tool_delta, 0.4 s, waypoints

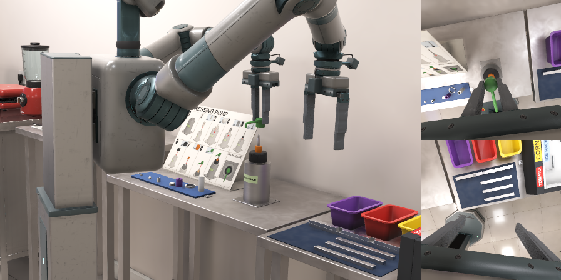R 295 284 1506, 0 100 0, 39 0 -92, 128. L 179 316 2016, 4 100 4, 67 0 -74, 31. Base. Camera 602, 0 19 98, 100 -3 0

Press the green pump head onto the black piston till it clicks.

R500499500500500500500 L493499515500499500491 B500500500
